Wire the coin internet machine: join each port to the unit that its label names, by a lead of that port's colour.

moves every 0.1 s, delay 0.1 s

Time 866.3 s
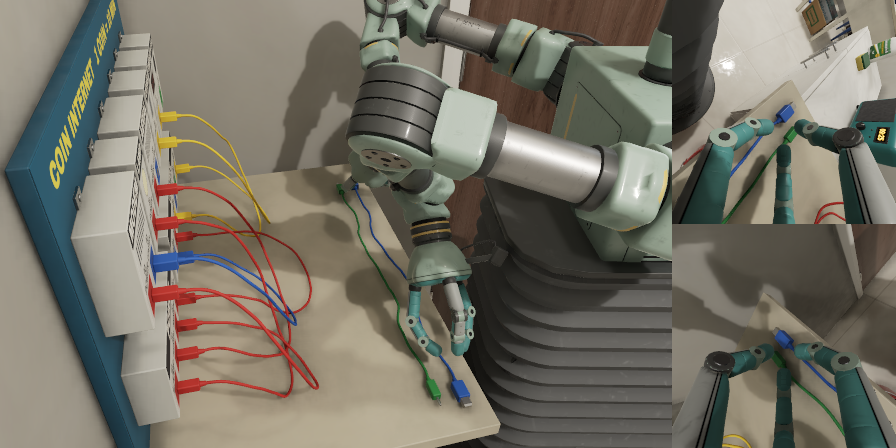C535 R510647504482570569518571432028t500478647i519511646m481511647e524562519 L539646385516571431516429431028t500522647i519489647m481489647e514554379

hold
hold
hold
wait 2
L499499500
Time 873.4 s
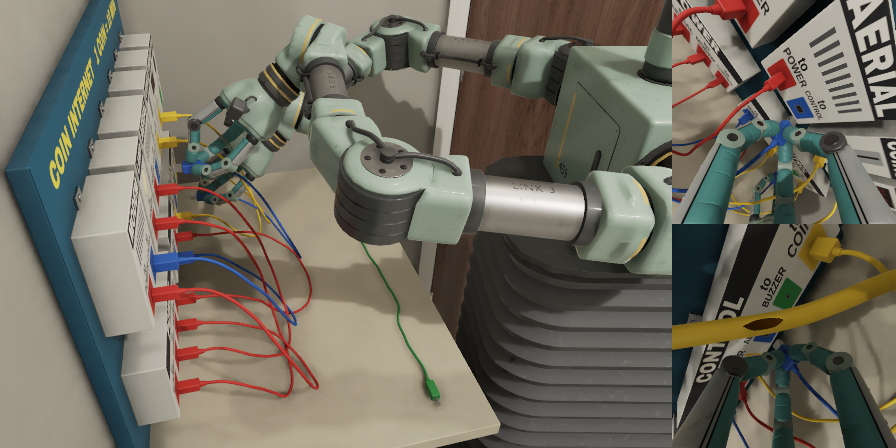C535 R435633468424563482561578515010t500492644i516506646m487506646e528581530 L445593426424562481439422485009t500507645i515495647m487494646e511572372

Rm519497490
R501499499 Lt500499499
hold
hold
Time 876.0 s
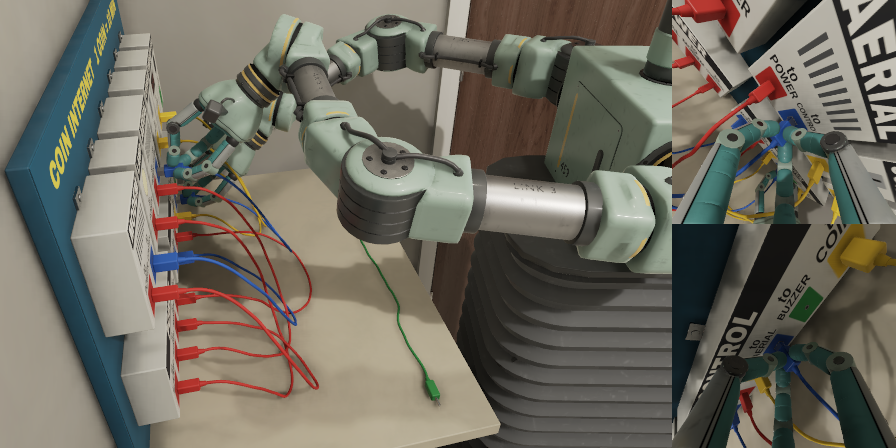C535 R428633466427564476561577520008t500495643i516506645m487506645e525579524 L439593425426565482437424485009t500507644i514494647m487494646e511573373

Rm517493491
Li477505487
hold
R498499498i483494491m517494491 L497499496
R496500498 L496499495
R494500497 L494499494
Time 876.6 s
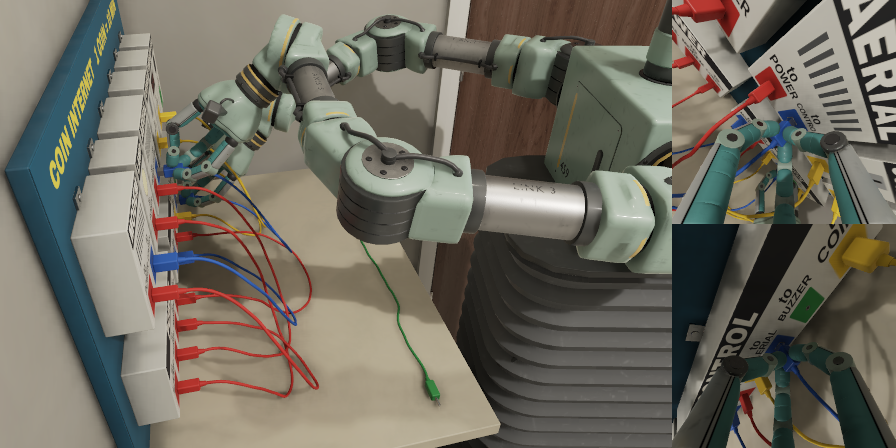C535 R428633466427564476561577520008t500495643i515506645m487506645e524580524 L439593425426565482437424485009t500507644i514494646m486493646e511573373

R493500497 L492500494
R492499497 L492500494
R492499497t500502499 L492501494t500499500m522506488
R492500497
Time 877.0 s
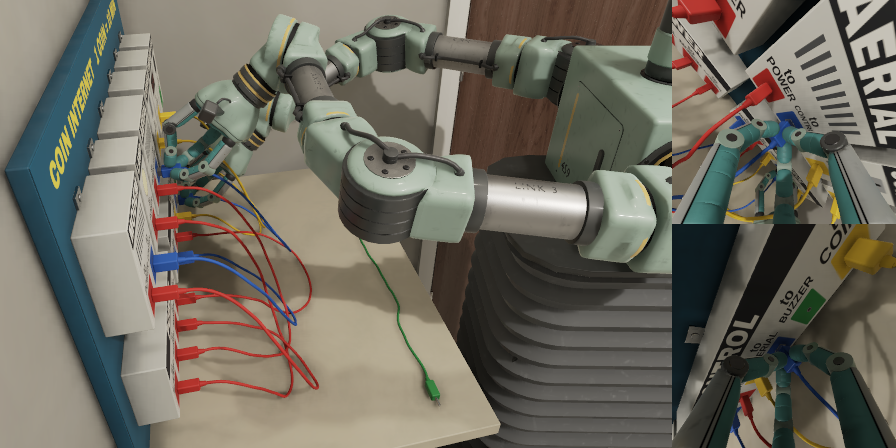C535 R427633466427564476561577520008t500496643i515507645m487507646e524580523 L438593424426565482437424485009t500507644i514494646m487493646e511573373

R493500497m517493491 L493501494
hold
Rt500501500m517494491
hold
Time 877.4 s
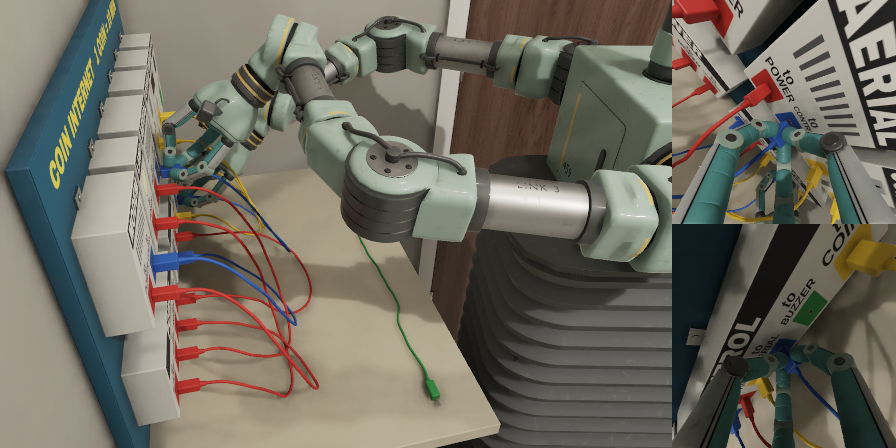C535 R426633466427564476561577520008t500496642i515508645m487507646e523580521 L438593424426565482437424485009t500506644i514493646m487492646e511573374

Rm518494491
Lt500497499i472509483m527510483
Ri483493491 Lt500495498i470511480m530511480
Rm518495490 L494500493i470510481m529511481
L493500493t500496498
hold
Rt499500500 L492500493t500497499
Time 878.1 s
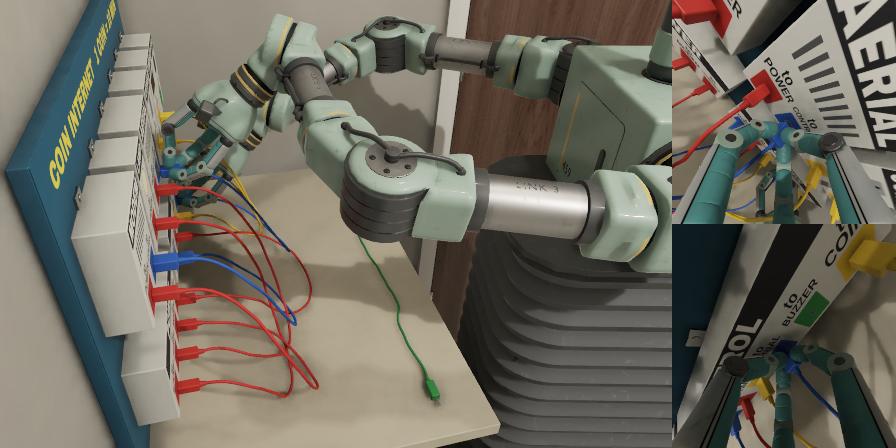C535 R426633466427564476561577520008t500496643i515508645m487507645e523580521 L437593424426565482437424485008t500504643i514492646m487492646e511573374

hold
Rm519495490 Lt500498499i470510480m529510480
L493501493t500489492i475514484m524514484
hold
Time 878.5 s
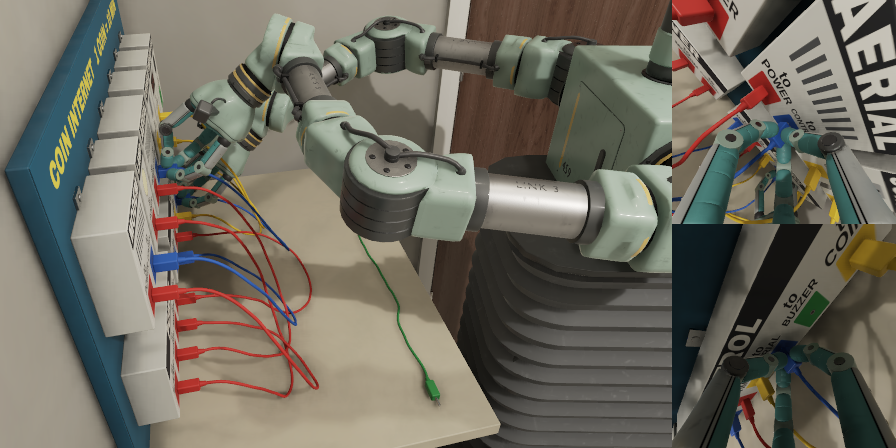C535 R426633466427564476561577520008t500496642i515508645m487507645e523580521 L437593424426565482437424485008t500504644i514492646m487492646e511573374

Rm519496490 Li475513484
Ri482493491 Lt500491494
hold
L497501495
R495500497t500499501 L499500497
R493500497 L501499499
hold
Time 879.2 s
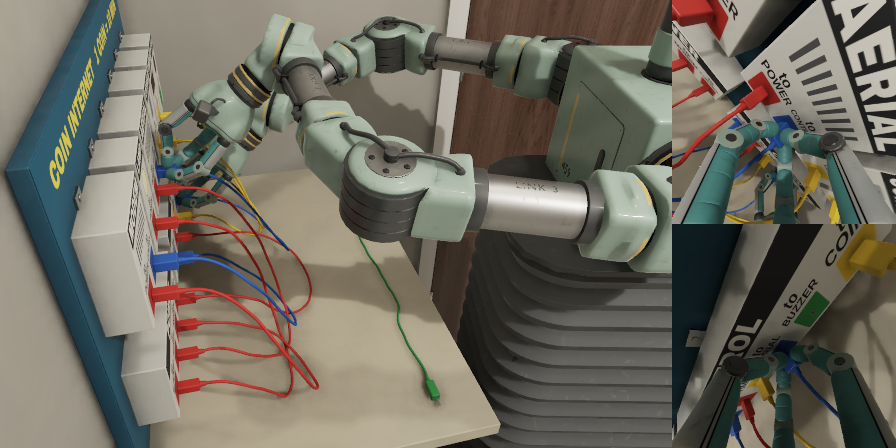C535 R426633466427564476561577520008t500496643i515508645m487507645e523580521 L437593424426565482437424485007t500504642i514493646m486493646e511573374

R495499498m520496490 Lm525511484
R498499499t500504498i485491493m516491492
R501498500t500503498i490494495m510494495 Lt500494497i482507491m517507491
Rt500501500i497499499m503499499 Lt500499499i496502498m504502498
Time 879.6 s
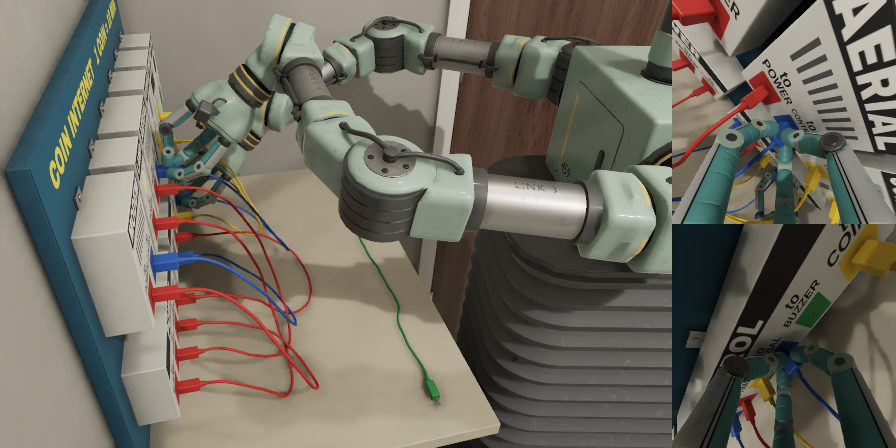C535 R425633466427564476561577520008t500496643i515508645m486507645e523580521 L437593424426565481437424485007t500504642i514494646m486494646e511573374

R501498499t500498500i501501500m500501500 L501498498t500501500i501500500m499500500
Rt500497500i502501500m499502500 Lt500503500i502499500m498499500
Rt500495501i502502500m498502500 L501499498t500504501i502499500m497499500
Rt500492501i504503500m496503500 Lt500509501i504497500m496497500
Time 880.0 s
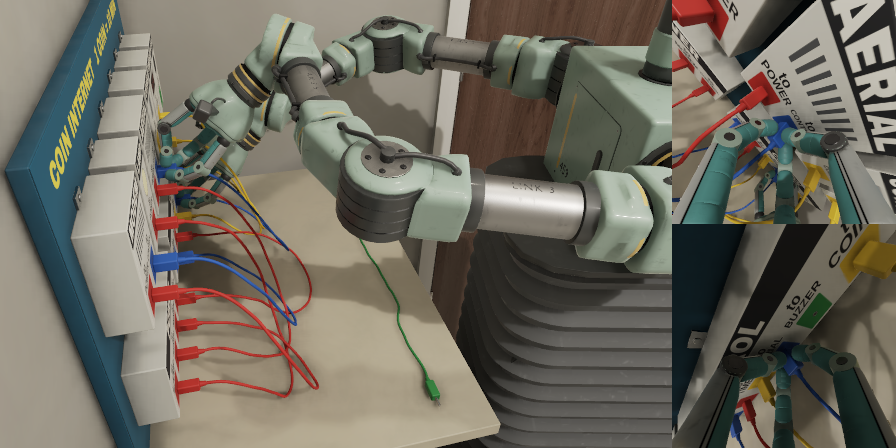C535 R425633466427564476561577520013t500494643i517510646m484508646e523579522 L436593424426565481437424485012t500506642i517493647m484493646e511572374

Rt500488502i505503500m494504500 Lt500513502i505496500m494495500
Rt500486504i503502501m496503501 Lt500511503i502497500m497497500
R502498499t500485505i500500501m500501501 L503498499t500508502m500499500
Rt500484505 Lt500507503
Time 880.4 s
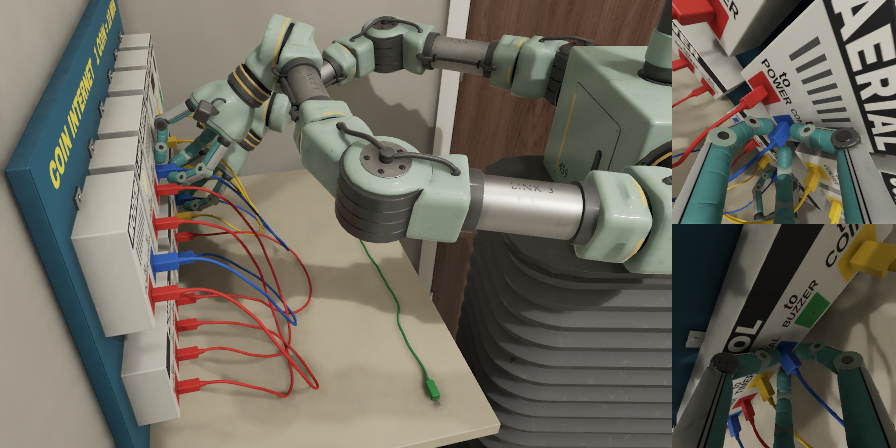C535 R426633466427564476561577520025t500487643i521512646m479512646e523579522 L437593424426564481437424485026t500517644i520489647m479489646e511572374

Rt500484505m501499500 Lt500507503
R499497498t500483505i499499500 Lt500508503
R500496498t500483505 L501498498t500508503m500499501
R501494499t500482506 L503497498t500509503
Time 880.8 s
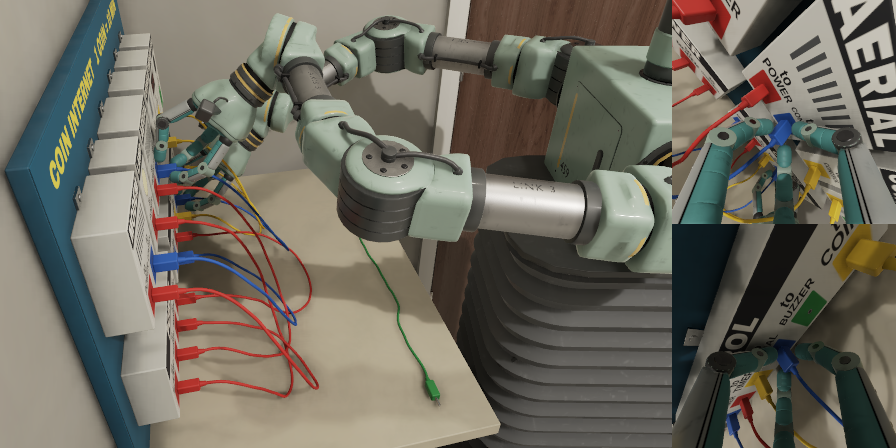C535 R426633466427564476561577520026t500483644i520512646m481511647e524580522 L437593424426565481437424485026t500519645i520489647m481489646e511572374

R503491499t500481506 L505494499t500509503
R506488500t500481506 L508491499t500509503
R511485500t500491503m501499500 L512487501t500503501i499500500m502501499
R520483503501499499500t500501500i495497498m506497498 L520483503500500499500t500494498i492504497m509505496
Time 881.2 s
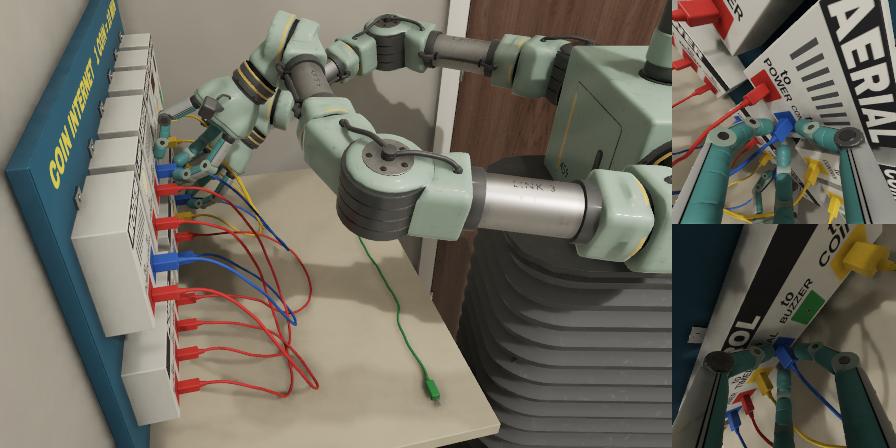C535 R428632467427564476561577520029t500478646i519511646m481511647e524579524 L438592425426565481437424485030t500524647i520489647m480488647e511572374

R532481506502499497500t500510497i489493495m512493495 L531480506501500497500t500484493i484509492m517510491
R548480510502500495500t500516494i484491492m516491492 L544475509501499496500t500479490i478513486m522513486
R560479513502501494500t500513495 L556474511502497495500t500503501i503498502m496498502
R569483515502502493500t500495502i507504504m492505504e528477533 L565478510502492494500t500510506i510493507m488493507
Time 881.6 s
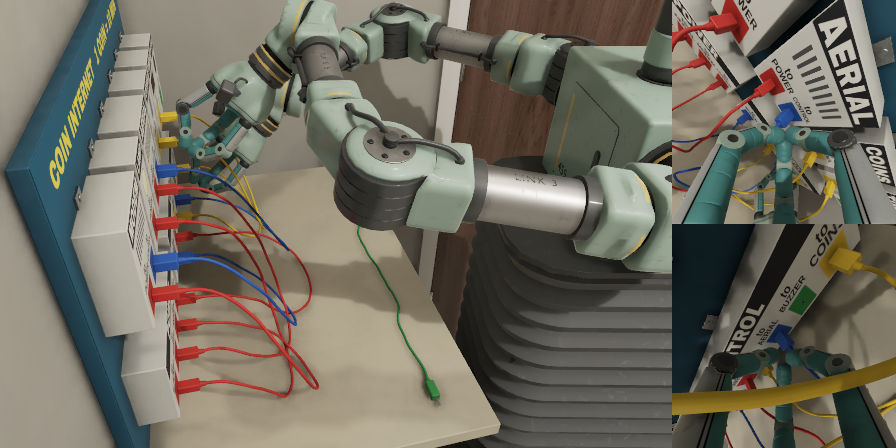C535 R436627468429566477563575521003t500488643i507504641m493504641e528575529 L447586426428567482435425484000t500509641i507498640m495498639e511567373

R571488515503505492500t500491505m489507506 L568485506502487493500t500509505
R569494514502511491500t500492504i509506505 L565493498502482492500
R563498512502517491500 L560499490503478492500
R555502511501522492500 L554506482503476493500
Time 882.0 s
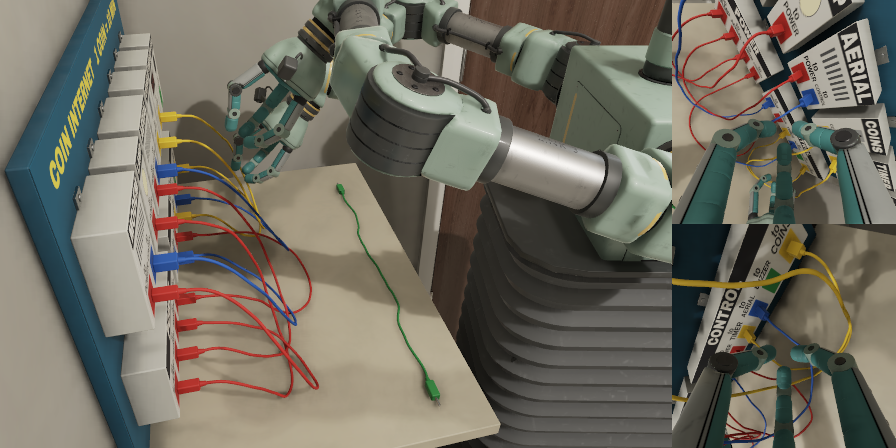C535 R457624474433572482569570518021t500481647i516509646m484509646e536568539 L466582429434571475434430474022t500519646i516490647m483491646e515552374

R548504510501525494500 L550513477503475493500
R544506511501526496500 L548520475503474494500
R542508511501527497500 L548525474503474495500
R540508513501527498500 L548530473503474496500e511482500
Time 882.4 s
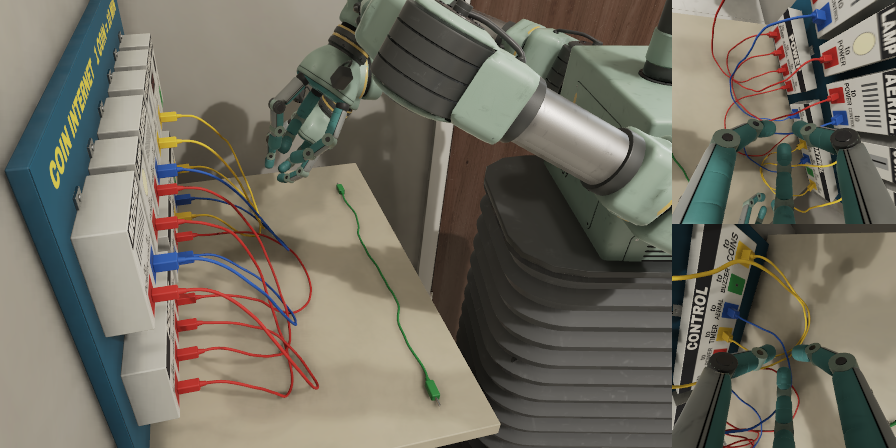C535 R472625478435576499576565501023t500481647i517510646m483510647e538564540 L481586422447576463438435456023t500519646i517490647m483490646e521537375

R538509514500527498500 L548534471503474496500
R534509516500527498500 L546537468504474495500
R530509518499527498500 L543538465505475495500
R524510521499527497500 L539539462506475495500
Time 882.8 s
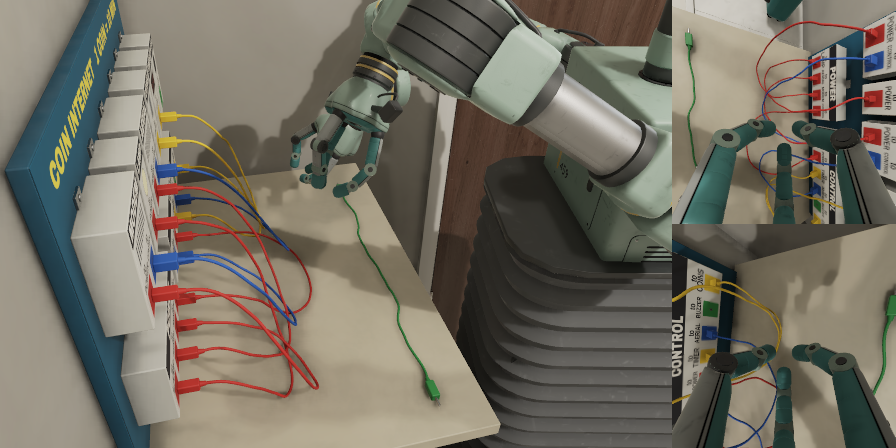C535 R483629483439577516575563480023t500481647i517510646m483510647e537561537 L496597414461579453450439439023t500519646i517490647m483490646e524532374

R520510522499527497500 L536540460507475496500
R518511523499527496500 L533541459506475496500e491515471
R517511522499527497500 L532542459505475497500e490518472
R517510519500527499500 L531543462502475498500e489520479
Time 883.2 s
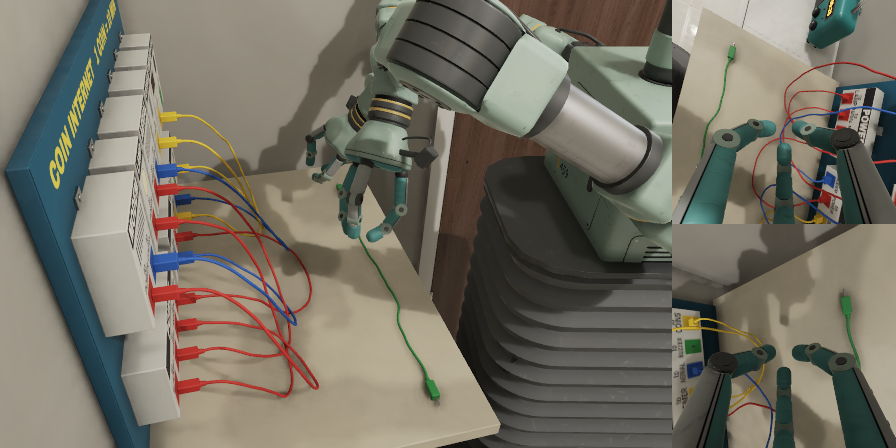C535 R489632490448580531568560459023t500481647i517510646m483510647e535558535 L507609403477584451465446424023t500519646i517490647m483490646e524532368

R517510516501526501500 L531543467499475500500e490519491
R518511511502526502500 L530543473495475501500e489520503
R518512508504526503500 L530542478492476501500
R518513504505526504500e478498465 L529542483490477501500
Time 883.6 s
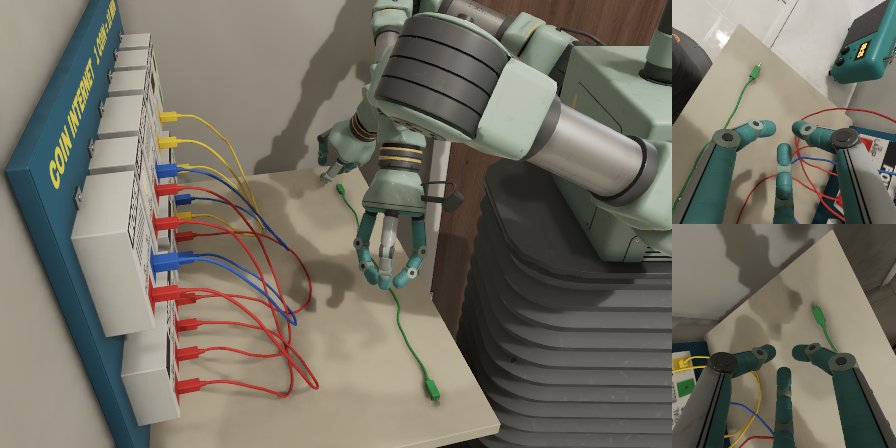C535 R494636495458579544555561442023t500481647i517510646m483510647e533555530 L516623393491584446486445418023t500519646i517490647m483490646e521538363

R517514503507525505500e477505466 L527542486488478501500
R516516502507524505500e477515466 L525542488488480500500
R514517501507522504500e479518471 L522540490488481500500
R512518502506520503500e482518474 L519537491491483499500
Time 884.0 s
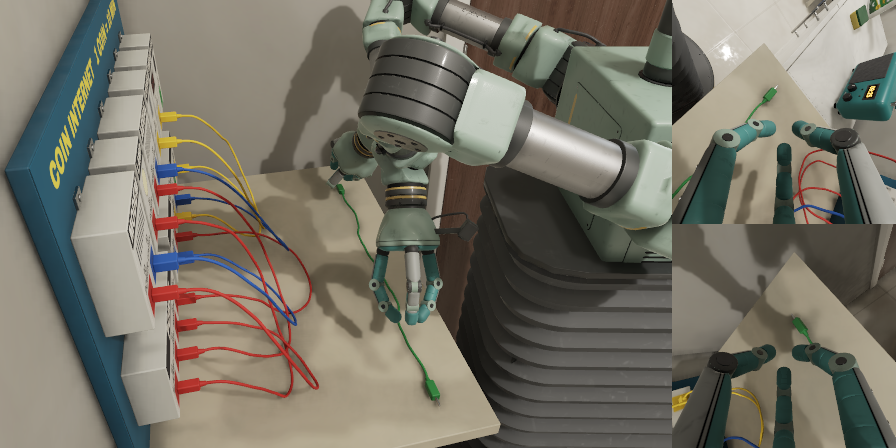C535 R499640497468574559536567435023t500481647i517510646m483510647e526555520 L524635388504576436504435424023t500519646i517490647m483490646e518545371

R509517502505517502500e486516480 L516532491493485499500
R506515503503515501500e491515489 L512526491496487499500
R504512503502512501500e494515495 L508519492498490500500
L505512494499493500500
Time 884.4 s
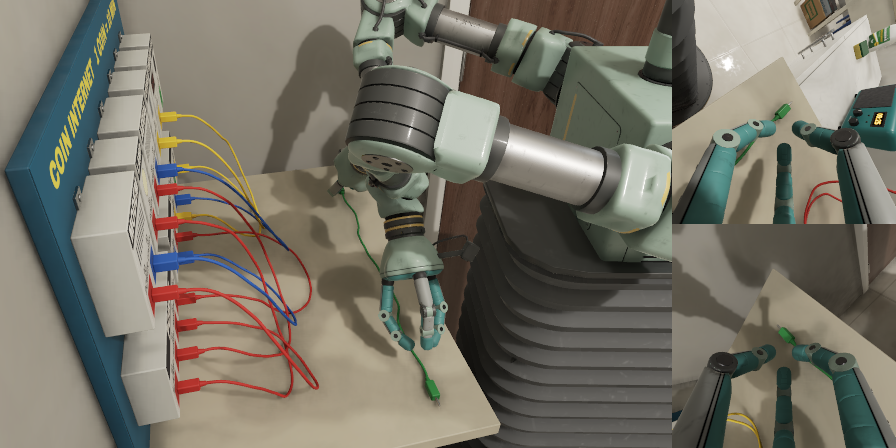C535 R502646498478571567522571433023t500481647i517510646m483510647e522560514 L529645386515571431515430430023t500519646i517490647m483490646e515553376

hold
hold
hold
hold
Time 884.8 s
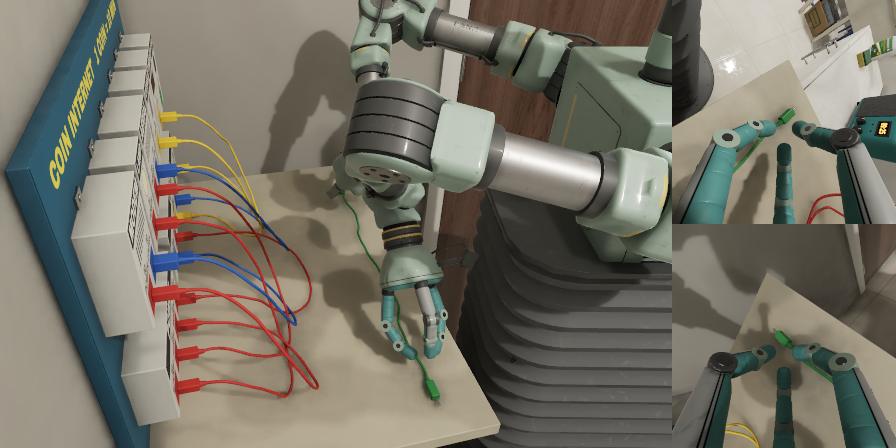C535 R502647499481570569519571432023t500481647i517510646m483510647e521562513 L529647385518571432518429432023t500519646i517490647m483490646e514556375

hold
hold
L500499500
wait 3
R500504507 L502504492500502500500
R498510514500499500500e505519519 L504510485500503500500
R497516521e508530528 L505515478500504500500
R496517523e510533530 L506517476
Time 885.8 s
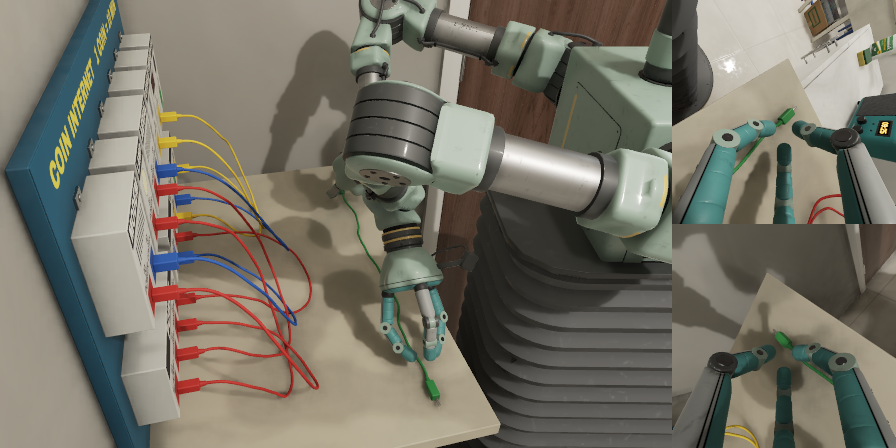C535 R502648500481570568519571432023t500481647i517510646m483510647e521563514 L529648384517571431517429431023t500519646i517490647m483490646e513557375

R496515520e509526525 L505515479
R497511516 L505512483
hold
R500502504t500504500i497498500m504498500 Lt500496500i496503500m503502500
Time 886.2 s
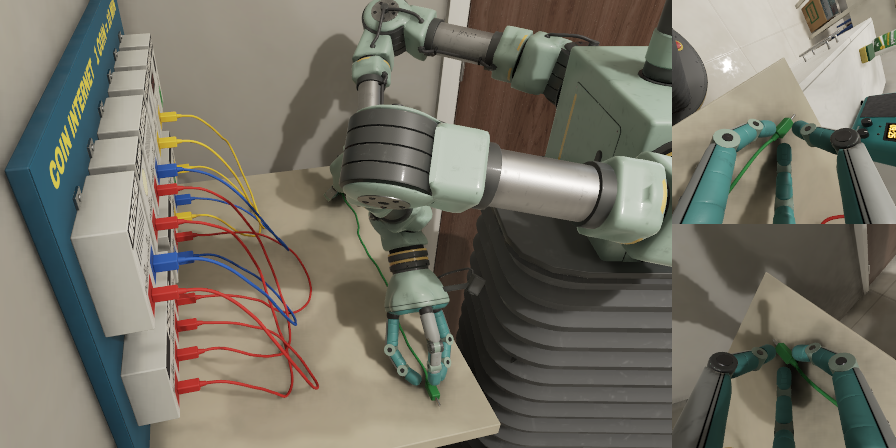C535 R500654507481571568519571432023t500481647i517510646m483510647e524571522 L531653377516571431515429431023t500519646i517490647m483490646e512561370

R501503501t500505500m504498500 L501503497t500495500i496502500m504502500
R501504500t500505500i497498500m504498500 L501505498t500495500i495502500m504502500
R501504500t500505500i496498500m504498500 Lt500495500i495502500m504502500
Rt500505500i501502501m500502501 Lt500495500i500499500m500498500
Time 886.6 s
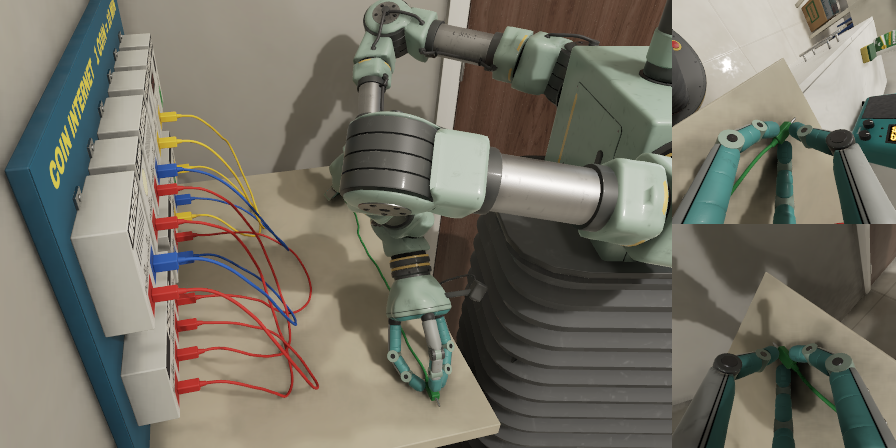C535 R500655508480570568519571432014t500485647i514507646m487506646e525573524 L531655376516571431515429431014t500515647i513494646m486494646e512562369

Rt500505500 Lt500495500
Rt500505500 Lt500495500
Rt500503498i496501499m504500499 Lt500498498i495500498m505499499
Rt500507495i490497495m510497495 Lt500493496i488504495m511503496
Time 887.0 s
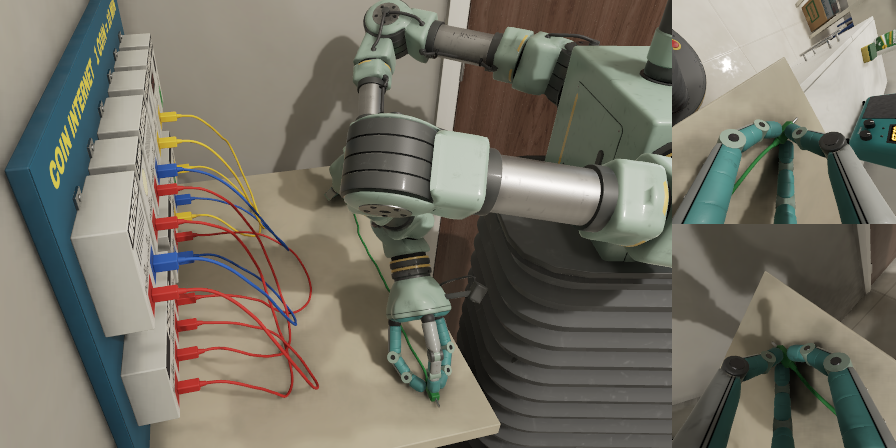C535 R500655508480570568519571432009t500490647i514505646m487505646e524573523 L531655376515571431515429431009t500510647i513496646m486495645e512563369

Rt500511493i484494492m516493491 Lt500496497i491502497m508501498
Rt500512494i484494492m517494491 Lt500495497m508501497
Rt500511494 Lt500494497i490502496m509501497
Li489503495m510502496
Lt500493496i488503494m511502495
Lt500492496i487504494m512503495
R501499498 L500499500500501500500i486504493m513503494
R501489494499498500500 L499490503500503500500t500491495i485505492m514504493
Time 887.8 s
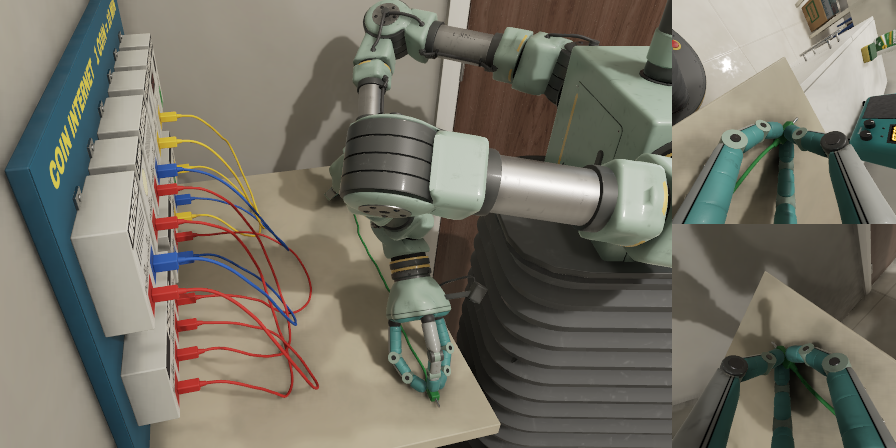C535 R500655508480570569519571433006t500491645i512504645m489504645e524573523 L531655376515571431515429431007t500509645i511497646m487496645e512563369

R500476490499496500500 L497480506500506500500t500490495i484505491m515505492
R494460486499490500500t500508496i483495491 L494470509499510500500i483506490m516505491
R488448483499485499500t500506497m517494490 L491467510499515500500t500494497i482507490m517506491
R480444477498481499500 L488470515498519500500
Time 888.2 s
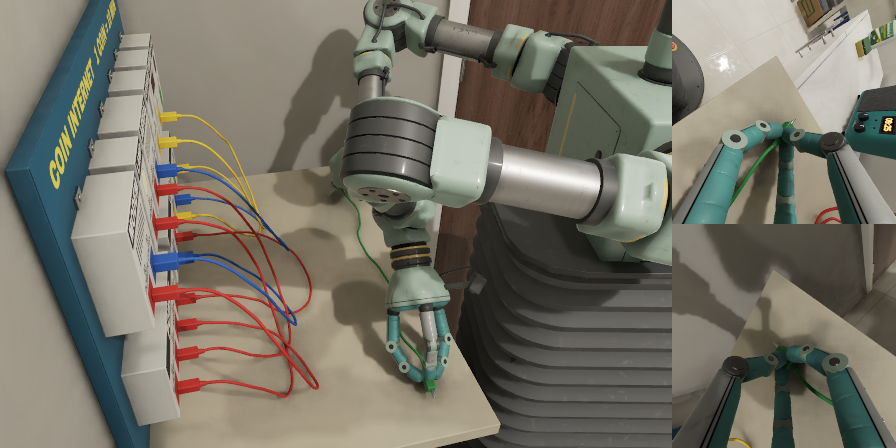C535 R499649505477571567523571433005t500494644i512504645m489504646e525569523 L529650378511570430511429430004t500506644i511496646m487496645e513559371

R475445471498479499500 L484476521498522500500m517505491
R471448464498479499500e502481495 L480483527498523500500i482506490
R470451458498480499500t500505497i482494490 L477487530499523500500
R469453454499482499500m518494490 L476490530500523500500m518505490e502500518
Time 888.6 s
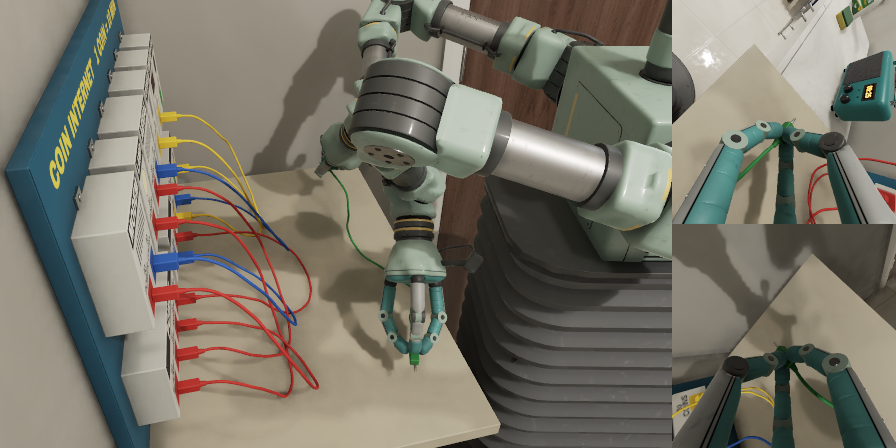C535 R491633497465573559537569438005t500494644i512504645m489504646e527560523 L524643384496569428496428431004t500506644i511496646m487496645e515552378

R471455450499483499500i482495490 L476491528501523500500e501502512
R472456448499483499500 L477491526502523500500t500495497e500504506
R474457446500483500500t500505498m518495490 L476492524502523500500
R475459446500482501500 L476492522503523500500i481505489
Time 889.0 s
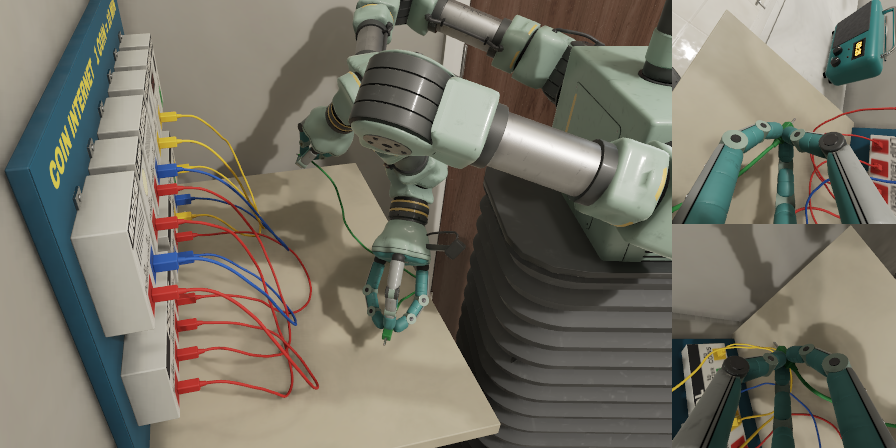C535 R482620482456574551549567445005t500494644i512505645m489504646e525554517 L516641393479570431479428434004t500506644i511496646m488496645e516552383

R476461446501481501500 L475492520503523499500
R477464448501480502500 L474491519503521499500t500495498
R479468450501480502500 L474491517502520499500i482505490m518504490
R481472456501482502500t500504498i481496490 L475491516502517499500
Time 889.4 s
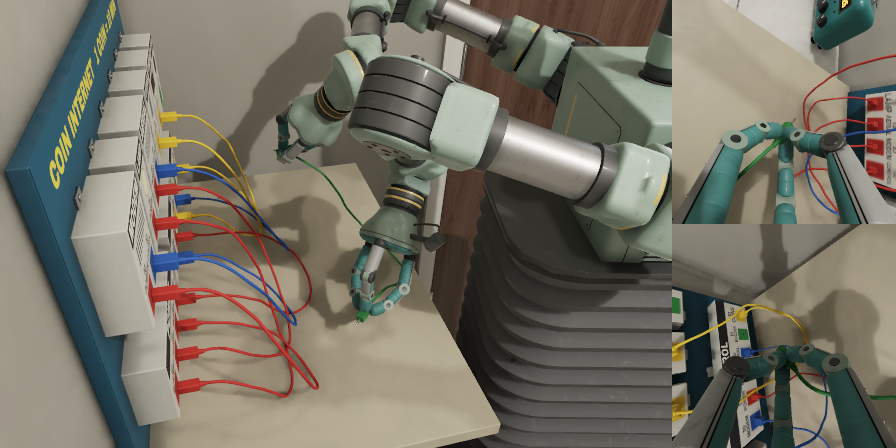C535 R474609466446573542558568456005t500494644i512505645m489504646e523551509 L508638399465572440464430438004t500506644i511496646m488496645e515553382

R484476463501484502500m519495490e491511485 L477491514501515500500m519504490
R490483475501489502500i482496490e493510490 L483493511501510500500m518504490
R495490486m519496489e495509495 Li481504489
R499496494500497501500e498505498 Lt500496497
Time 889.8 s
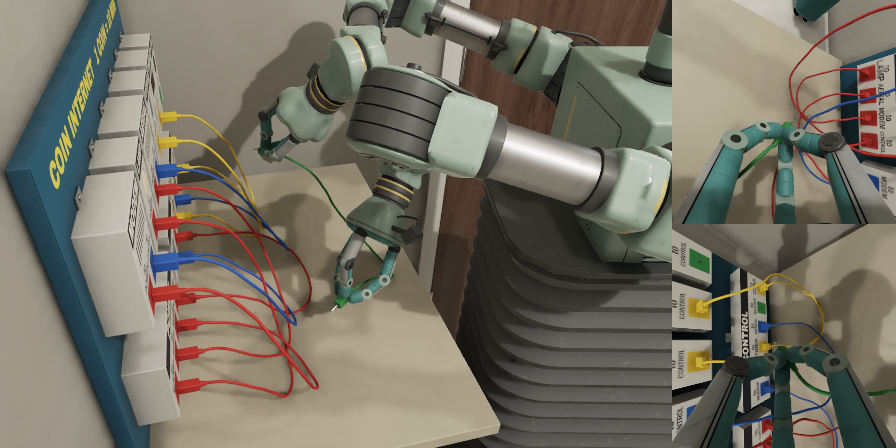C535 R469602455439572534563570466005t500494644i512505645m489505646e520552504 L501636404457573446455431443004t500506644i511496646m488495645e515554379

Re499504500 Lt500496498
Rt500503498 Lt500497498
hold
Ri481496490 B500500499
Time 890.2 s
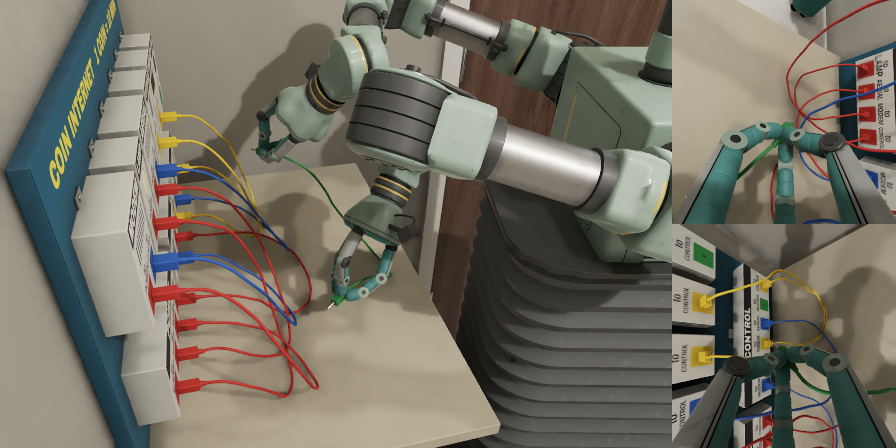C535 R468602455438571533563570467005t500495644i512505645m489505646e520552503 L500636404457573447454431444004t500506644i511496646m488495645e515554378

Rt500503499 Lm519504490 B501498491
Lt500497499 B503493475
Rt500502499 Li480504489 B505488457
B506485442
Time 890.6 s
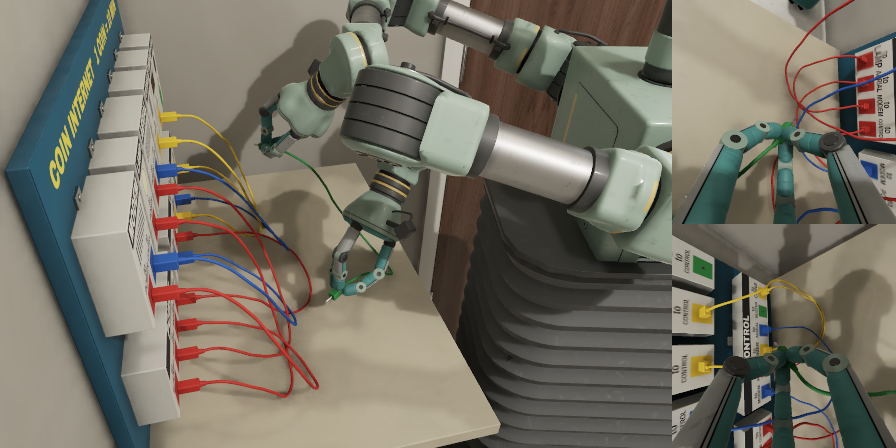C535 R469602461439571536562570465005t500494645i512505645m489505646e522552507 L499636409454573449452432445005t500506644i511496646m488495645e513554382

B507482432
L502498502m519503490 B508481428
Ri481496489 Lt500498499 B508481431
Rm520496489 B506484439
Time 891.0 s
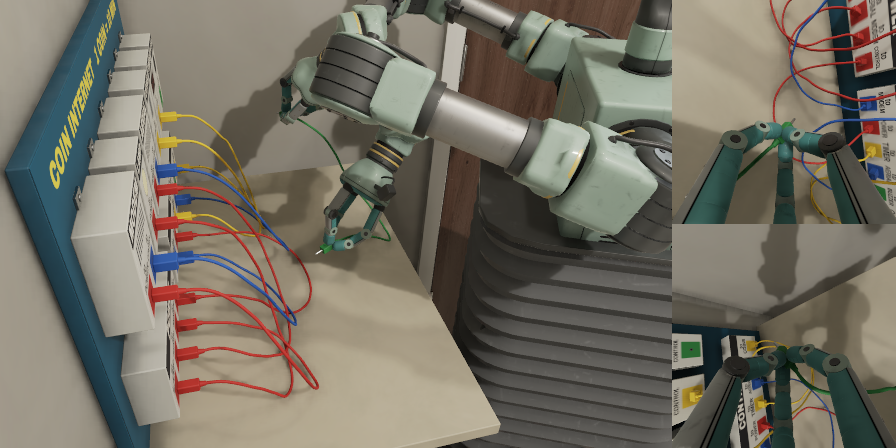C535 R476602496447572546554570453005t500494644i512505645m489505646e536553528 L496636440446573458442431456005t500506645i511495646m488495645e505554407

B505487451
B503492467
Ri480496489
Lm520504489
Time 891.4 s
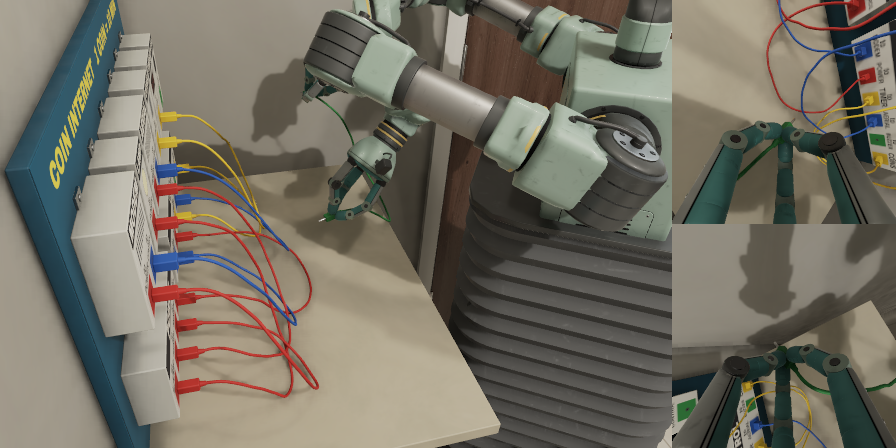C535 R485602517453572552548570447005t500494644i512505645m489505646e549552544 L497636459441573465437431463005t500506645i511496646m488495645e502554428

R500498496 Lt500499499
hold
Li479504488
Rt500501499i480497489m520496488
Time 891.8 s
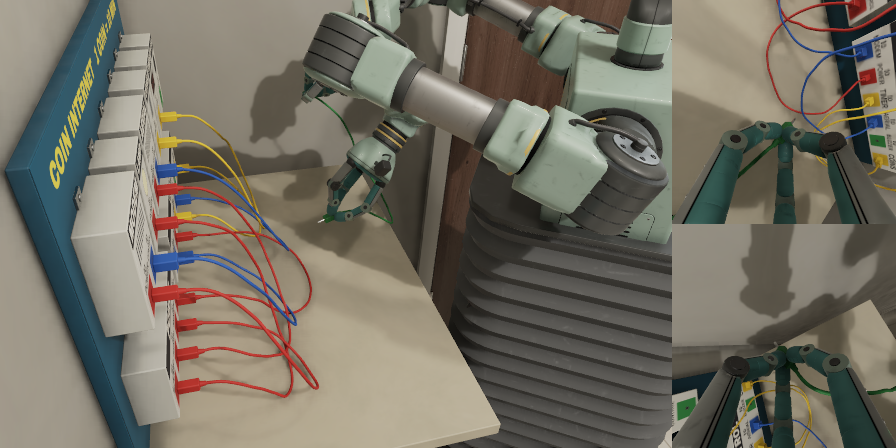C535 R484602516453571552548570447005t500494644i512505645m489505646e550552544 L497636457441573465437431463005t500506644i511496646m488495645e502554429

hold
hold
Rt500502500
Lm520503489
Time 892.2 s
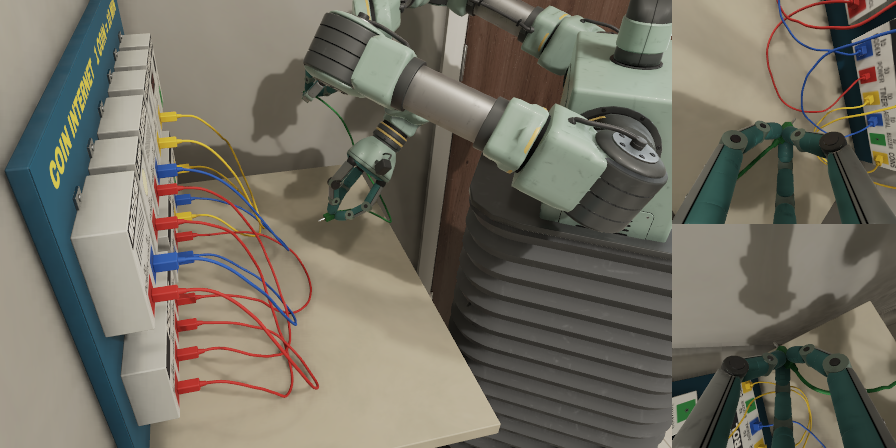C535 R484602516453571552548570447005t500494644i512505645m489505645e550552544 L497636458441573465437431463005t500506644i511496646m488495645e502554429

hold
hold
R493493492500495500500i480496489 L495496507500503500500
R483488484501490501500 L488492516500507501500
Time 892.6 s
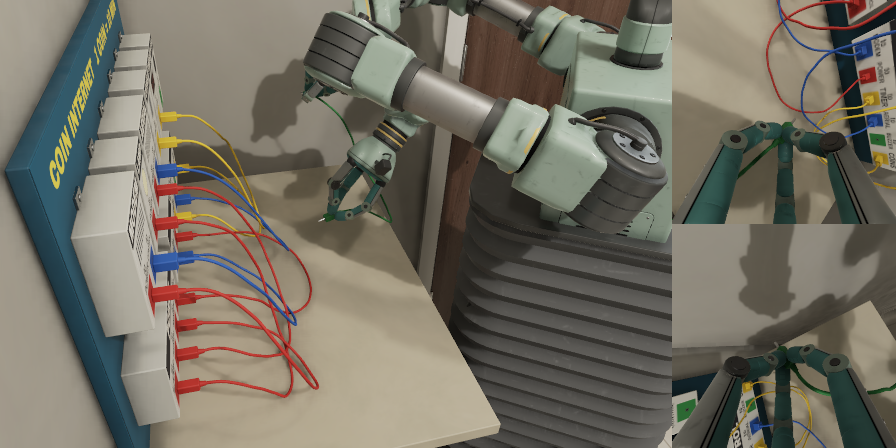C535 R484602516453571552548570447005t500494645i512505645m489505645e550552544 L497636458441573465437431463005t500506644i511496646m488495645e502554429

R471481474501483501500 L479488527499510502500
R464478469502479502500 L472486535499512503500
R460476469502476502500 L467486541498512504500
R460477470502474503500 L463486544498513505500e496523505
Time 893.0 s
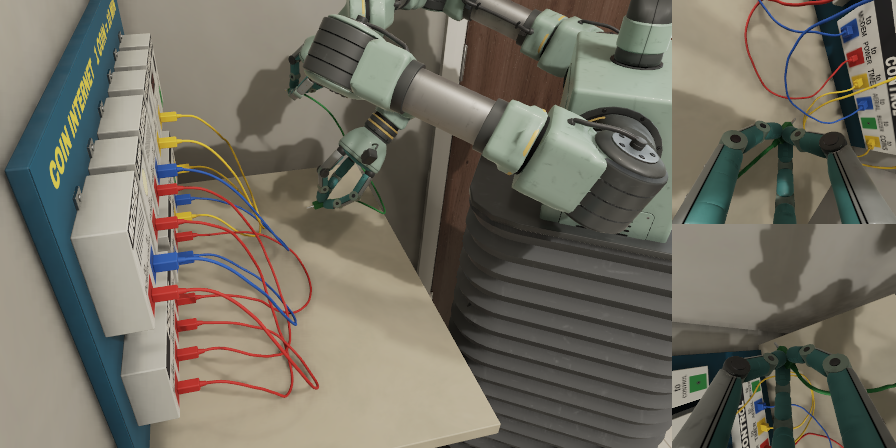C535 R476597509445571544555571456005t500494645i512505645m489505645e547555542 L491633466437571470435430470005t500506644i511496646m488495645e501555429

R462479475501473503500 L459487543498512506500e495529505
R464481478501472504500 L455489540498512506500
R467483483501472504500 L450491533499511506500
R469484487501472504500 L445493524499510506500
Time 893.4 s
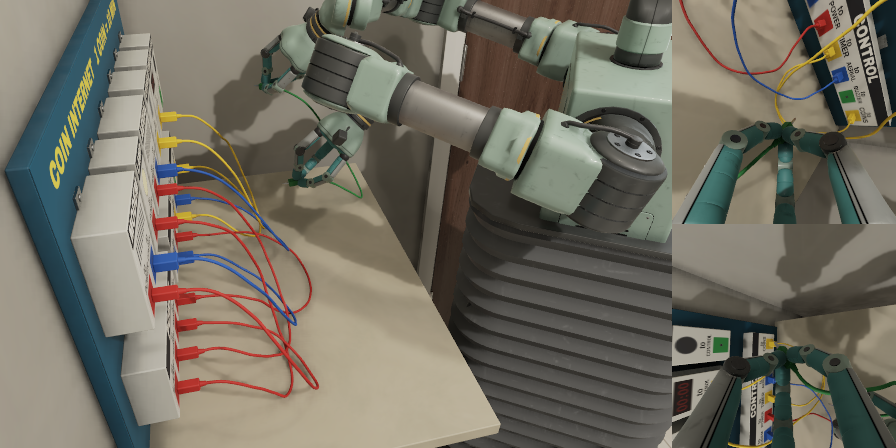C535 R464591501433569528563573473005t500494645i512505645m489505645e544562540 L478630479430567477436426479005t500506644i511496646m488495645e500562431

R470486492501473504500 L441496512499507505500
R470488496501473504500 L439498502499504504500
R468491499501473504500 L439502495500502503500
R465495502501473505500 L440505492500501503500
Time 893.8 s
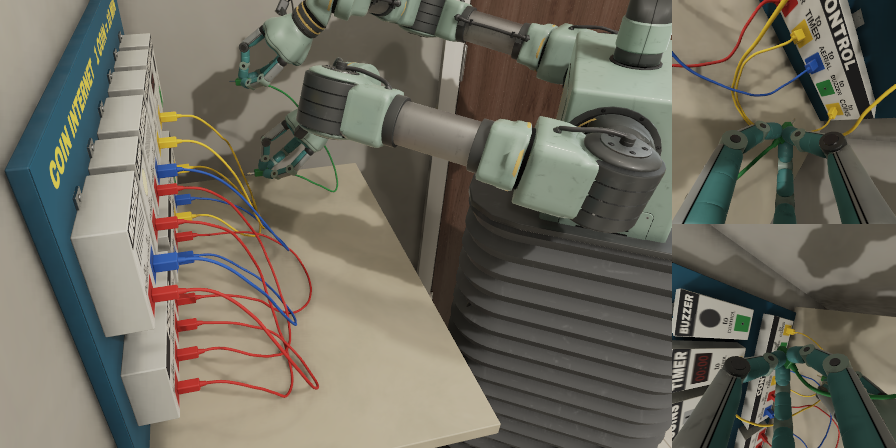C535 R454587498426566509566575492005t500494645i512505645m489505645e543569541 L460629484426564481438423485005t500506644i511496646m488495645e498571428

R461502503500474504500 L444507492m520504489
R457508502500476504500 L448508494
R456512500500481503500 L455507497
R456514497500486503500 L461506499
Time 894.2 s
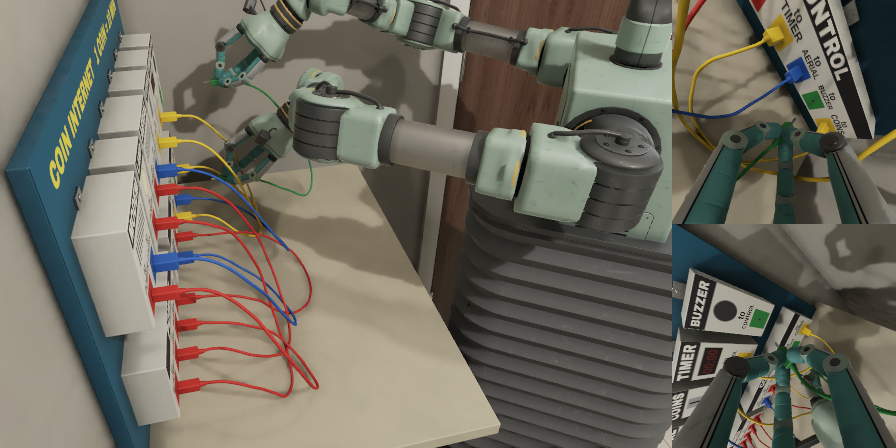C535 R442588498424564489563577509005t500494645i512505645m489505645e542575541 L443631482424563481439422485005t500506644i511496646m488495645e496578425

R462513495 L468504501t500492495i484508490m515507491
R469511494500495502500 L475502502
R480506495 L484501501t500492496
hold
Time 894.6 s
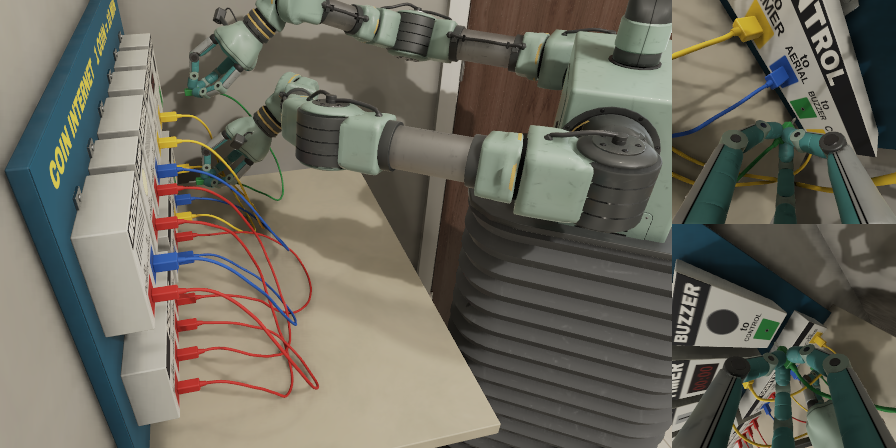C535 R430593497424562481561578515005t500494645i512505645m489505645e538579533 L433633482424562481439422485004t500505643i511497646m487496645e496582426

R497500498
hold
hold
hold
